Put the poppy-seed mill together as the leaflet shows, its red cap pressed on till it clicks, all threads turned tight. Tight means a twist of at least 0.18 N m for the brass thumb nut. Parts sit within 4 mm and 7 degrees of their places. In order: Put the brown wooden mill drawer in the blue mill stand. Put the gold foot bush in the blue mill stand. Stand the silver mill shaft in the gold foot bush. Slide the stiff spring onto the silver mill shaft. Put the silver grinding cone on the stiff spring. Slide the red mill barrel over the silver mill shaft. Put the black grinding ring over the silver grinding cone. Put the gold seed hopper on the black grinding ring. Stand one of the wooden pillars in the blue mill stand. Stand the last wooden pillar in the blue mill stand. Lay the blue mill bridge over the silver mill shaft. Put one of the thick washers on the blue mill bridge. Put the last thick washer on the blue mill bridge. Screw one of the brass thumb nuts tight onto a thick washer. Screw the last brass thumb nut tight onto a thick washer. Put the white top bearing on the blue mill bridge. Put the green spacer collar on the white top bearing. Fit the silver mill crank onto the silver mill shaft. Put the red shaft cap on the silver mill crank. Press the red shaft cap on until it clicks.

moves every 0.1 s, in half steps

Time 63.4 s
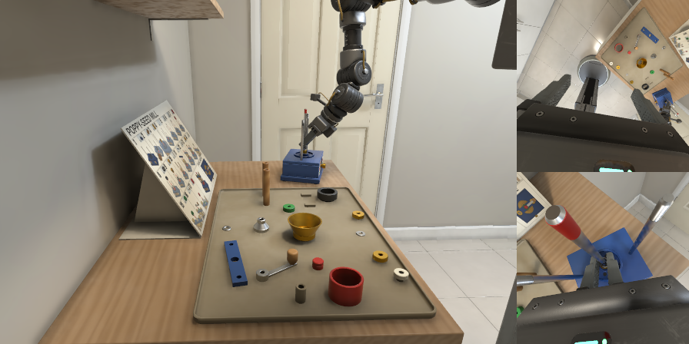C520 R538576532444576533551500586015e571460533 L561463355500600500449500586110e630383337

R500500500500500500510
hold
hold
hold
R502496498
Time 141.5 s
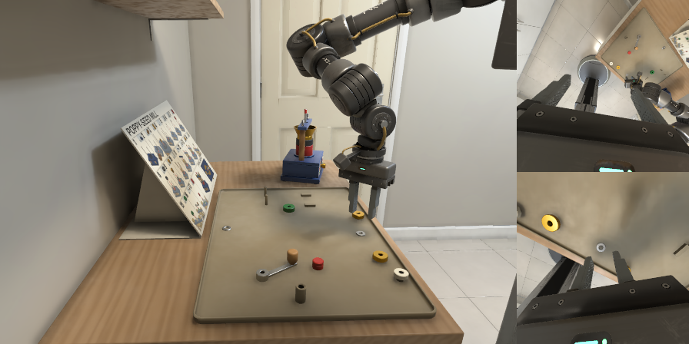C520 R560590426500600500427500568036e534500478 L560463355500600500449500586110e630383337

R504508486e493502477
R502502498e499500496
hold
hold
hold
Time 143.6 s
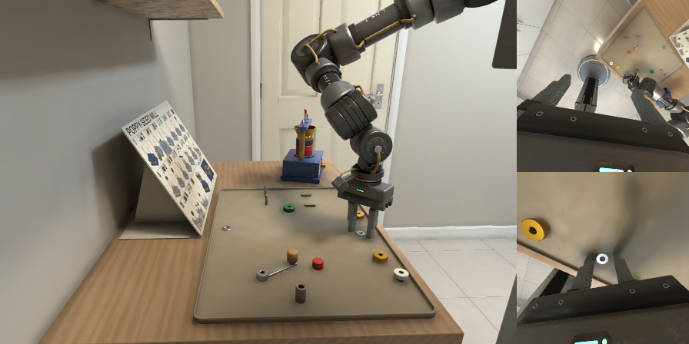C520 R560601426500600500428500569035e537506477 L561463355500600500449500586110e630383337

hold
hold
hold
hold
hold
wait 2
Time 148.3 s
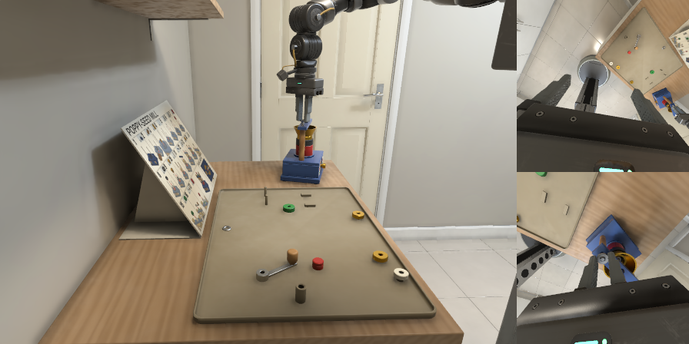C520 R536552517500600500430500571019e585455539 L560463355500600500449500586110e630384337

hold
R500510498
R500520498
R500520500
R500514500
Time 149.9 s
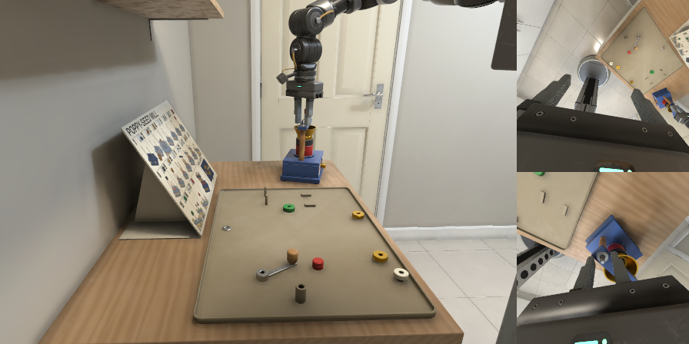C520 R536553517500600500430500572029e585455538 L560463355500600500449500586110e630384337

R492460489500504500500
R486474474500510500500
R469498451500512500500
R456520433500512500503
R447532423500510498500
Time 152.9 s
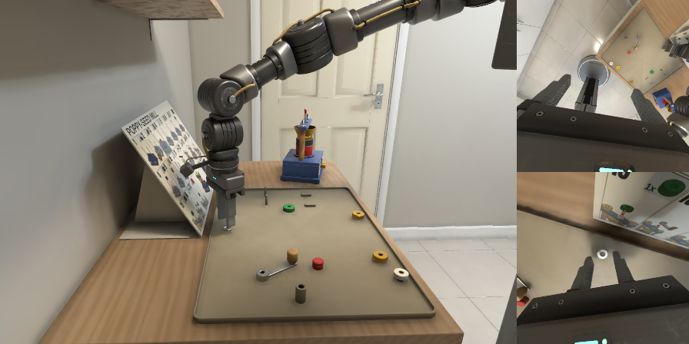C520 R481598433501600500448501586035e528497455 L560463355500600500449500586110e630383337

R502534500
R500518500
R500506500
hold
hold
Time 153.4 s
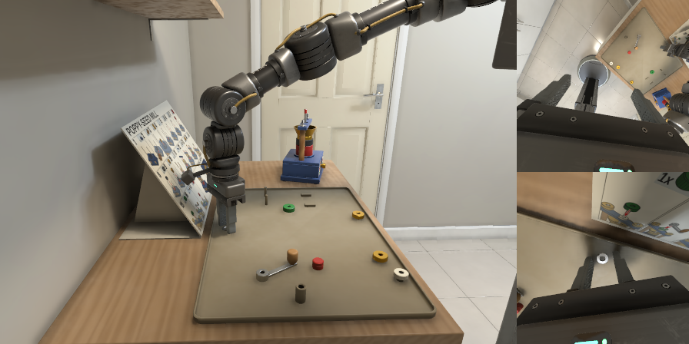C520 R481601433500600500448500585036e529500451 L561463355500600500449500586110e630383337

R500504500500500500474
hold
hold
hold
hold
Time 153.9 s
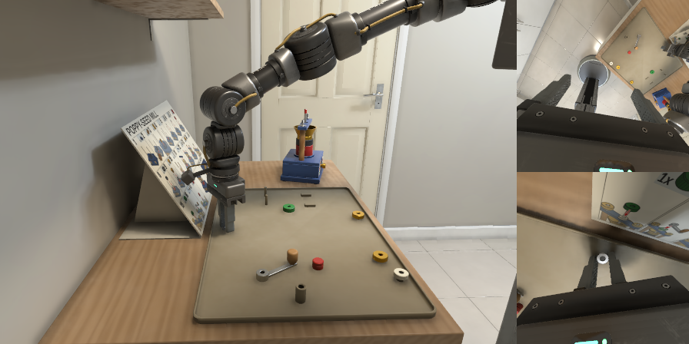C520 R481601433500600500448500585021e529500451 L561463355500600500449500586110e630383337

hold
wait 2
R501474504
R502442510
R508416528498502502500
R517410547497502504500
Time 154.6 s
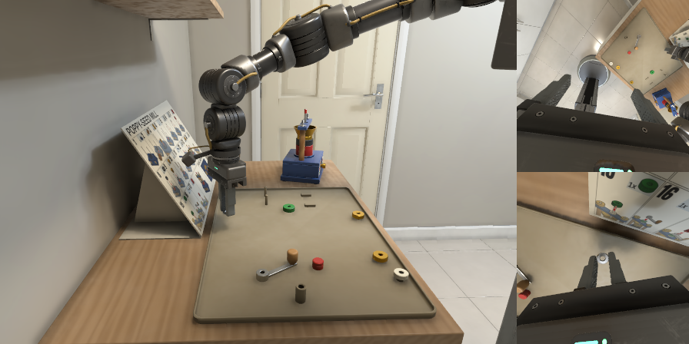C520 R482589437499600500449500586021e528494463 L560463355500600500449500586110e630383337

R522414566497502506500
R525422577495502505500
R528434583495502505500
R529440587495500507500
R530448592495500507500
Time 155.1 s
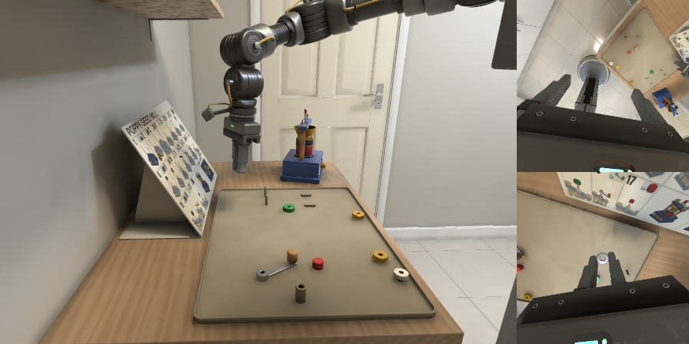C520 R489571457492600496450500586021e536482495 L560463355500600500449500586110e630383337

R532452594495502507500
R534456594495502505500
R536456595497500506500
R539458591497500504500
R543458592497502504500
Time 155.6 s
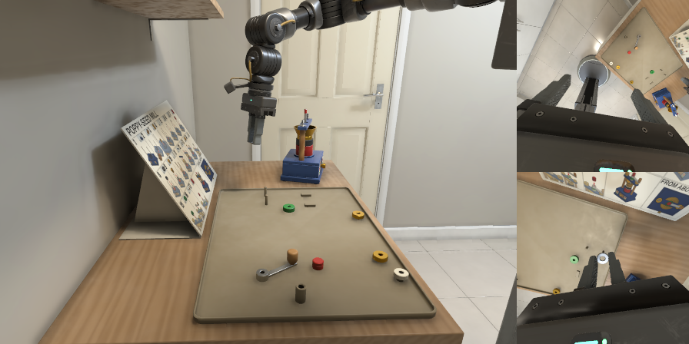C520 R498559482487599493450500587021e552471518 L560463355500600500449500586110e630383337

R547460590
R551460591
R555462587500500498500
R558464586
R560464586503500496500e573468539
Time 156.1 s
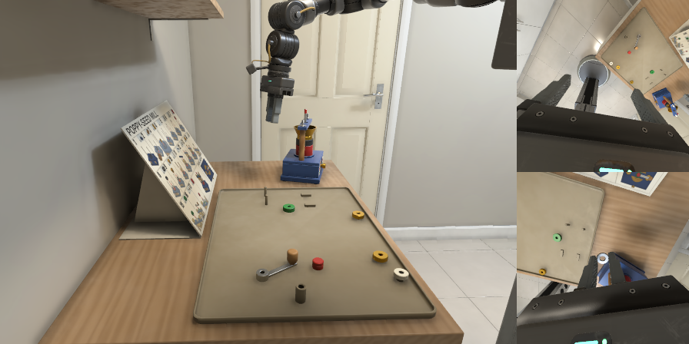C520 R512549506487599493451500587021e571460533 L560463355500600500449500586110e630383337

R564464585503500494500
R567466581503500492500
R570470582505500491500
R570472582505500491500
R572474582505500491500
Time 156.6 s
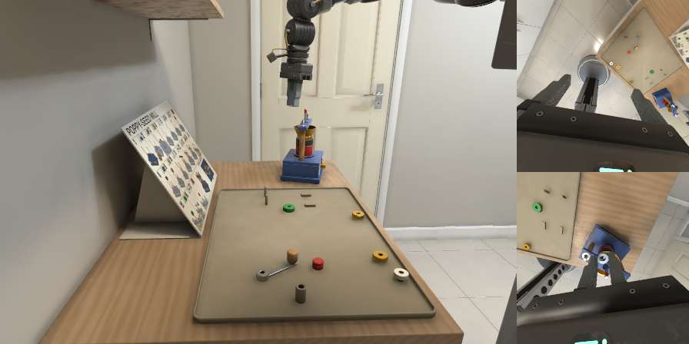C520 R530541528494600496451500587021e589451539 L560463355500600500449500586110e630383337

R572484582505500493500e555476510
R571496580505500493500e553484510
R560514568503500492500
R546530554503502494500
R527540533503502496500
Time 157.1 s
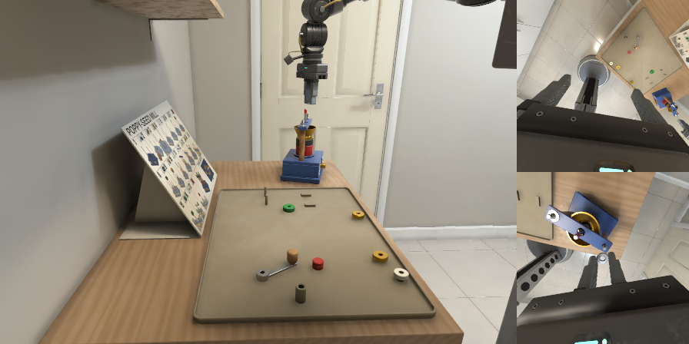C520 R546544545499600500452500588021e600447542 L561463355500600500449500586110e630383337

R512540516502500498500
R504524503
R502508500
hold
hold
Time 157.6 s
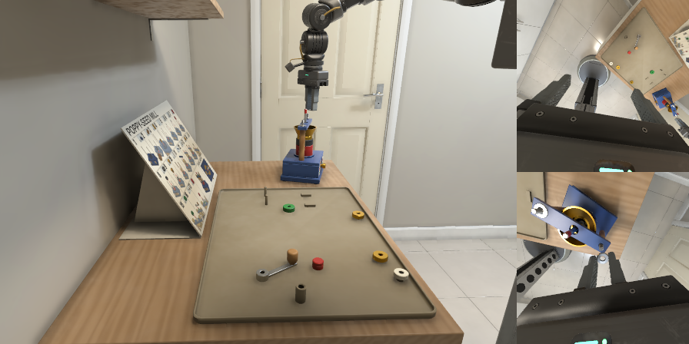C520 R547548546500600500451500587021e600448542 L560463355500600500449500586110e630383337

hold
R494502497
R491504495
R489502494
R491502495
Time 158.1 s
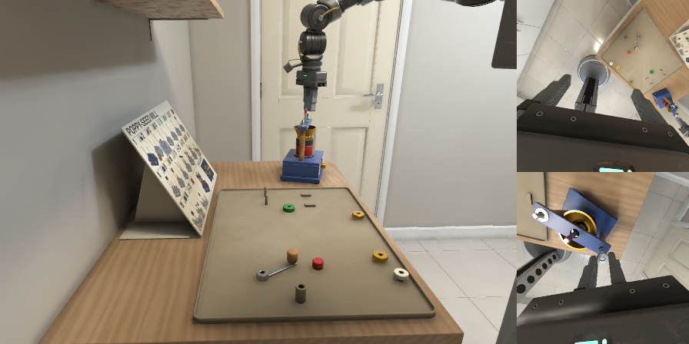C520 R545549546500600500451500587021e598449541 L560463355500600500449500586110e630383337

R493504495
R496506497
R498508500
R500510500
R500512498
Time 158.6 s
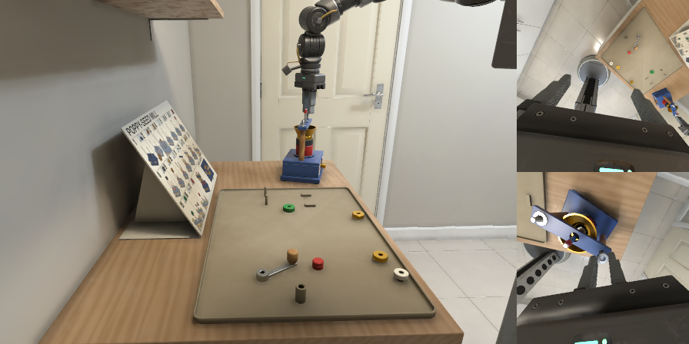C520 R544551545500600500451500587021e597450541 L560463355500600500449500586110e630383337

R500512498
hold
hold
hold
R500510500
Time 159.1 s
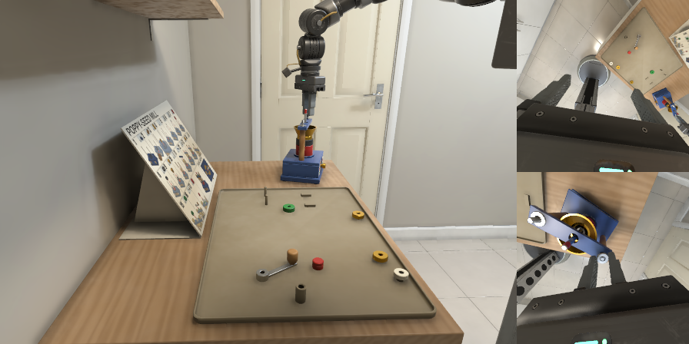C520 R544553545500600500451500587021e596450541 L560463355500600500449500586110e630383337

R500520500
R500520500
R500514500
hold
hold
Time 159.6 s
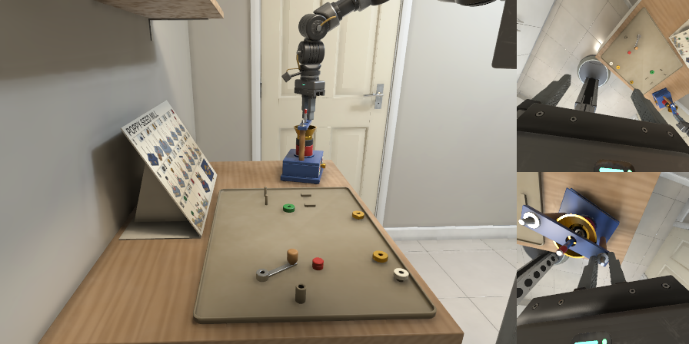C520 R544556545500600500451500587020e594451541 L560463355500600500449500586110e630383337

hold
hold
R500502500500500500510
hold
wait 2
R500498500
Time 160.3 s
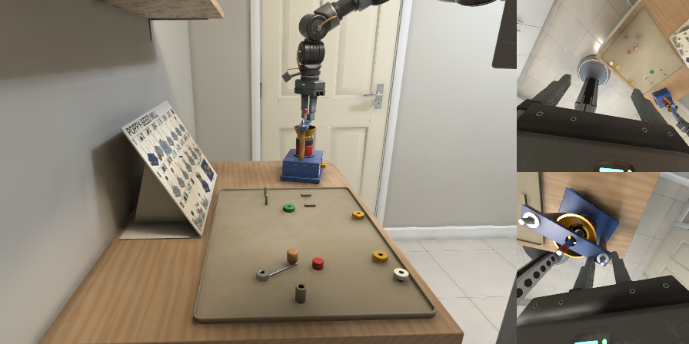C520 R544556545500600500451500587030e595451541 L561463355500600500449500586110e630383337

R500478500e510498502
R502456498e520492503
R508452485500502498500e522488503
R515466468500504498500e514484500
R525488441503506496500e514494502
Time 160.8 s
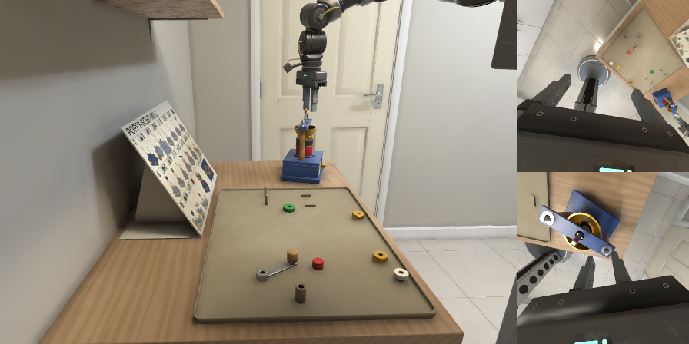C520 R545548542500600500453500588030e599449541 L560463355500600500449500586110e630384337

R535508418503506494504
R541524407503506494500
R543534403501506494507
R543540405501504494500
R543544405501504494503
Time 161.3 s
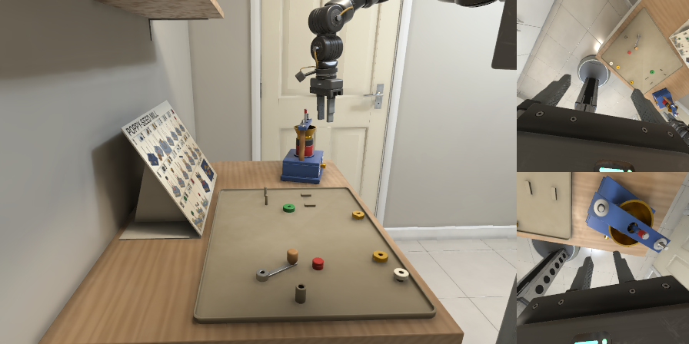C520 R555554519505600503457500590037e596451541 L560463355500600500449500586110e630383337

R543546405503504494500e447532490
R541546405503504494500
R539546405501504494500
R539548407501504494504
R537546404501504494500
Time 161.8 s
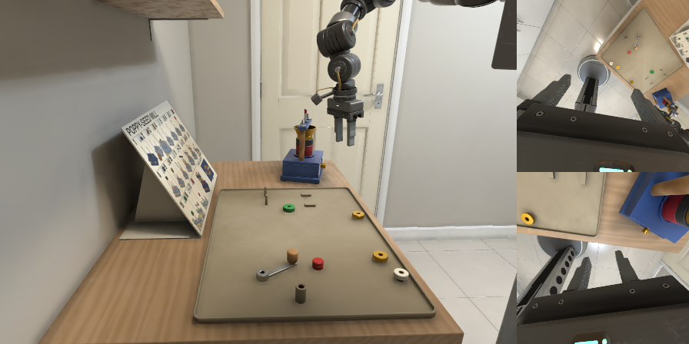C520 R566567494510599505460500592044e577460536 L560463355500600500449500586110e630383337

R533544402501506496500
R530542399501506496500
R526540399501504496500
R522538396500504498500
R516536397e411572391
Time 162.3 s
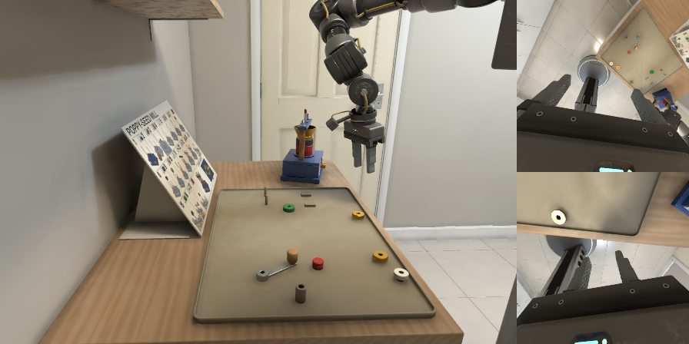C520 R574578468514599505464500593044e551479516 L560463355500600500449500586110e630383337

R510532394500504500500
R502528391500504502500
R497524388499504504500
R491520389497502506500
R480514390497502508500
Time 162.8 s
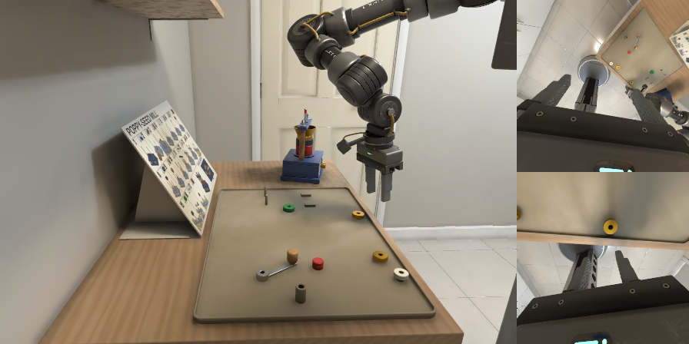C520 R574585439511599504467500594044e534495484 L560463355500600500449500586110e630383337

R474510393497504508500
R470506390497504508500e472500380
R470506392497502510500e474486379
R468508394497502510500e484490390
R471508400497504508500
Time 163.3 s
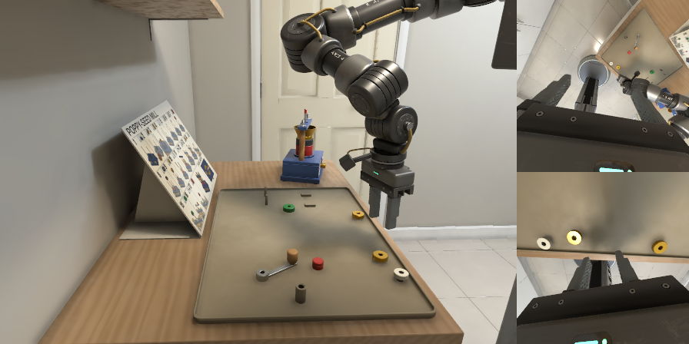C520 R566588411504600501469500595044e528496454 L560463355500600500449500586110e630383337

R476508421497504508500
R484508449499504506500
R492506474
hold
hold
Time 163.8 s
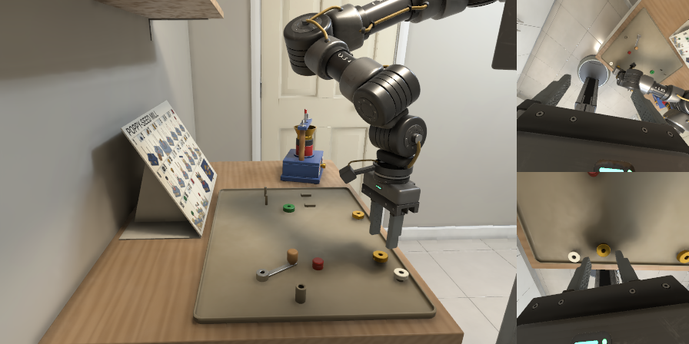C520 R562589398500600501472499596044e528497443 L560463355500600500449500586110e630384337

hold
hold
hold
R500518500
R500538502
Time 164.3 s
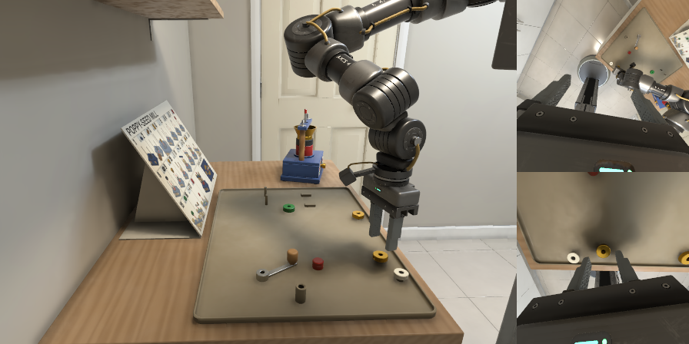C520 R562592399500600501472500596044e528497443 L560463355500600500449500586110e630384337

R502548502
R500544502
R500532500
R500518500
R500508500
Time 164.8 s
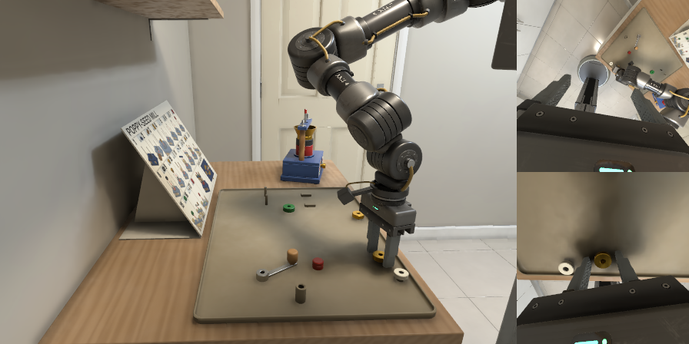C520 R562600399500600501472500596044e531504444 L560463355500600500449500586110e630384337

hold
hold
R500500500498500500473
hold
hold
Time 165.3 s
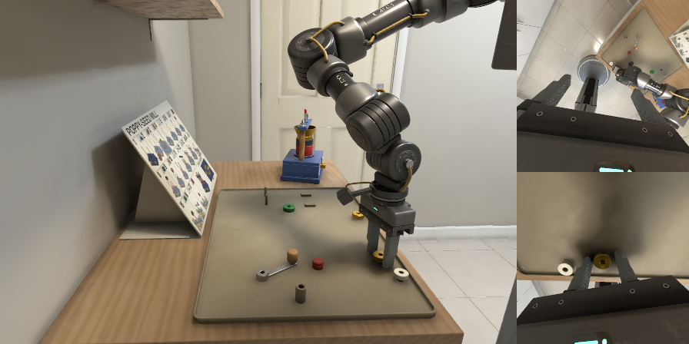C520 R562601399500600500472500596035e531504445 L560463355500600500449500586110e630384337

hold
hold
hold
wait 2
R501482508500498500500
R499464522500494500500
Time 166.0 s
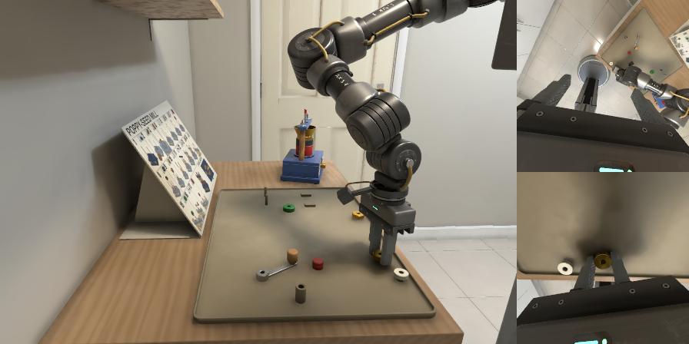C520 R562599400500600500472500596029e531503445 L560463355500600500449500586110e630384337

R494456550500492502500
R492454578500490502500
R491456598500490500500e490454594
R488456605500490500500
R488460605500492502500
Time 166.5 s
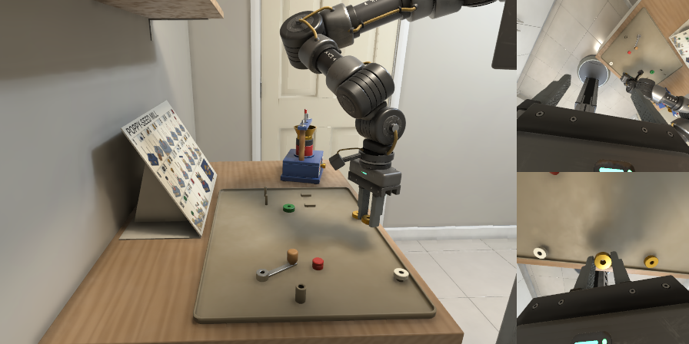C520 R560588419499600499464501593029e528493466 L560463355500600500449500586110e630383337

R488460603500492502500
R490460606502492500500
R490462604500492500500
R488462605500492502500
R488462605500494502500
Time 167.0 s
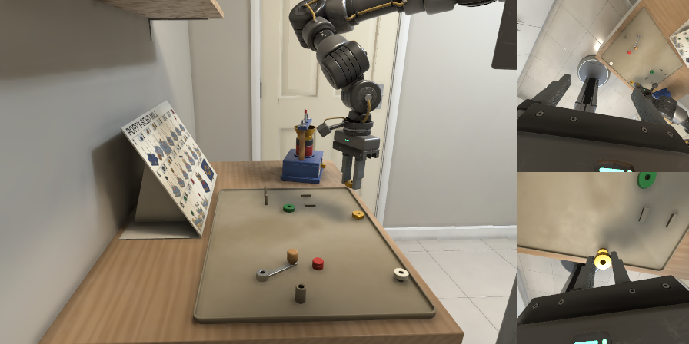C520 R557577447498600499457500590029e538481500 L560463355500600500449500586110e630383337

R486462605500494502500
R484460603500492500500
R484458603500490500500
R482458603500490500500
R480456602502492500500
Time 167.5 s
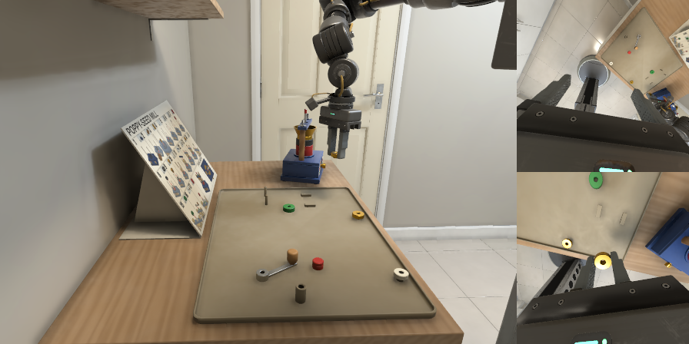C520 R553567475498600498450501587029e564467528 L560463355500600500449500586110e630383337

R479454600502490500500e604468558
R475452599502488500500e596478547
R471452597500488498500
R467450594502488498500
R463448594502486498500e539472510
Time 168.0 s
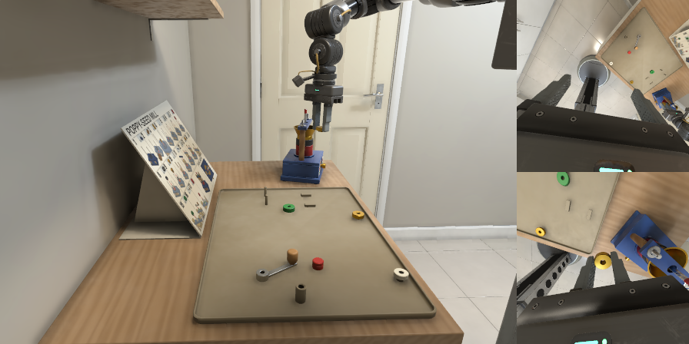C520 R546554501498600498442501581029e587460539 L561463355500600500449500586110e630383337

R462454587502484498500e520464503
R466462580502484498500e508460499
R475482559504484499500e498468498
R484500536502486498500
R492506515502492500500
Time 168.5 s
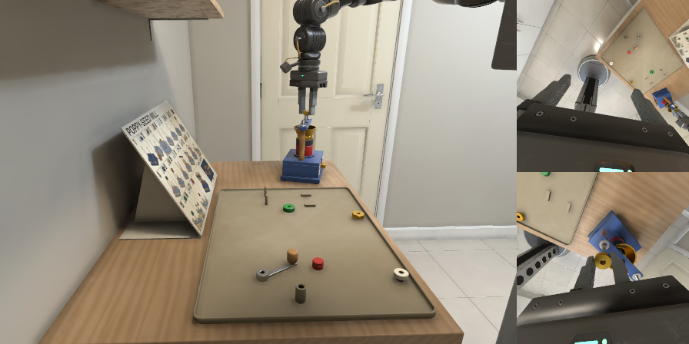C520 R538547518501600500431501572029e589453539 L560463355500600500449500586110e630384337

hold
hold
hold
hold
R497500495
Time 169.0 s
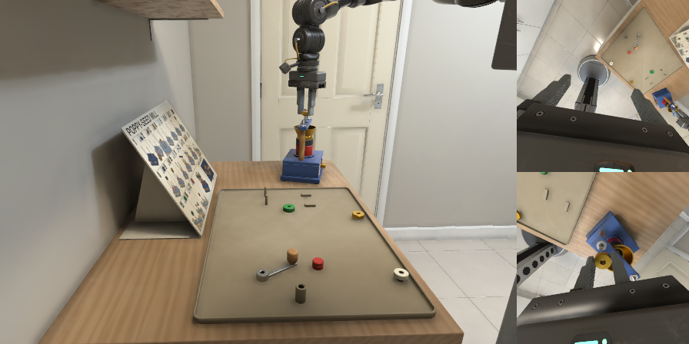C520 R538548519500600500430500572029e589453539 L560463355500600500449500586110e630384337

R493502493
R489504490
R491504491
R493504493
R497504495
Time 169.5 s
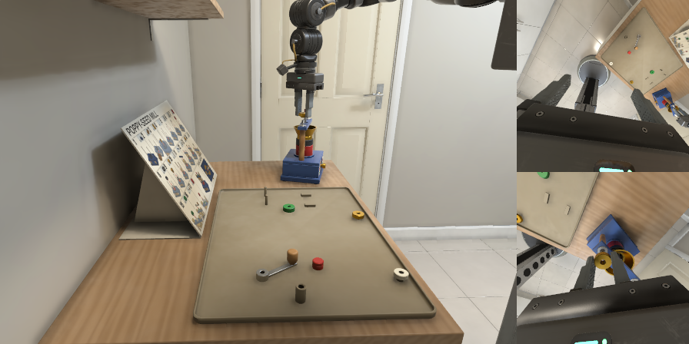C520 R536549517500600500430500572029e586454539 L560463355500600500449500586110e630384337

R500508498
R502510498
R500512500
R500512500
R500510498
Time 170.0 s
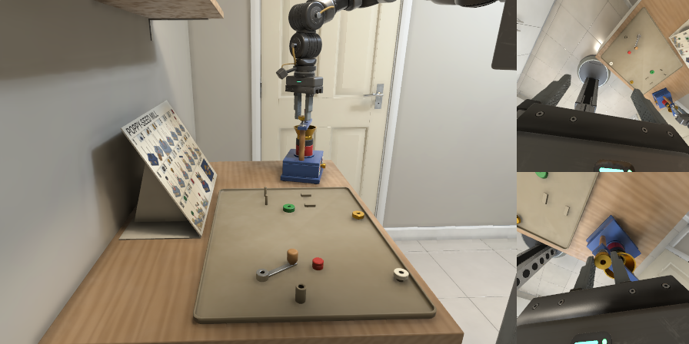C520 R536551517500600500430500572029e585454538 L560463355500600500449500586110e630384337

R500508498
R500508500
R502508500
hold
hold
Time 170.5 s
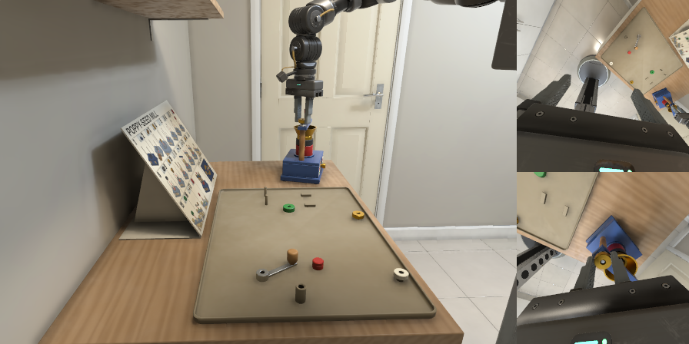C520 R536553517500600500430500572028e584455538 L560463355500600500449500586110e630384337

hold
R500502500500542500500
R500502500500584500500
R500502500500604500500
R500502502500606500500e504510503
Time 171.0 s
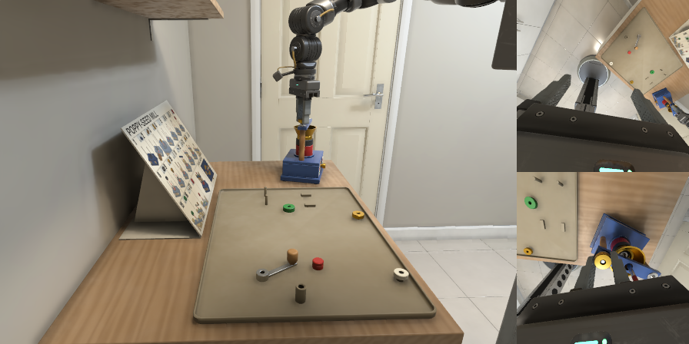C520 R536553517500600500471500596028e584455538 L560463355500600500449500586110e630384337

R500502502500606500500
R500502502500608500500
R500502502500606500500
R502502502500606500500e502510500
R502502500500606500500
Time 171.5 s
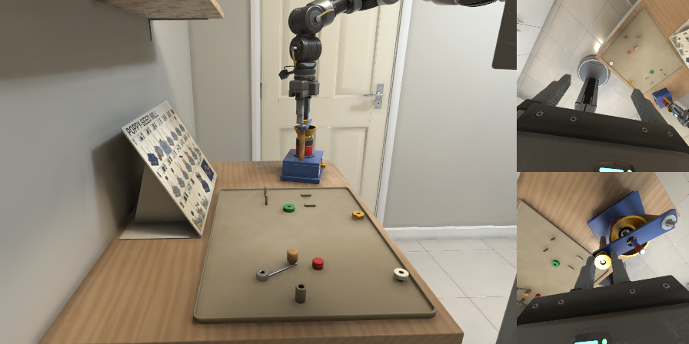C520 R536553517500600500563500578028e585457539 L561463355500600500449500586110e630384337

R502502500500606500500
R502502500500606500500
R502502500500604500500
R502502500500604500500e504510503
R502502500500606500500
